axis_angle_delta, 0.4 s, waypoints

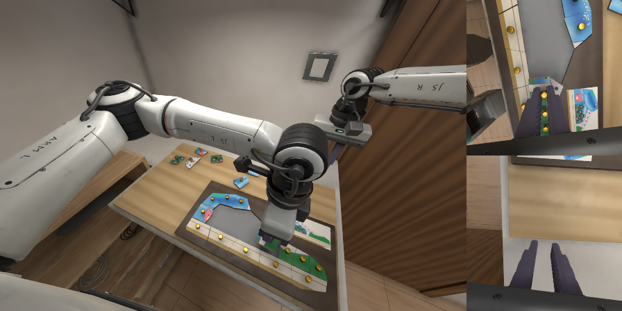R 565 -166 95, 0 0 -100, 27 96 0, 24. L 322 -27 71, -1 1 -100, 99 -15 -1, 11. Base. Camera 151 20 463, 72 18 -67, 24 -97 0

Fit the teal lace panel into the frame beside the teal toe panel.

right position: 0.0 0.0 0.0
left position: 0.0 -0.3 -1.9; rotation: -0.93 -0.32 -0.17 0.4; gripper: 0.0
base: 0.0 0.0 0.0
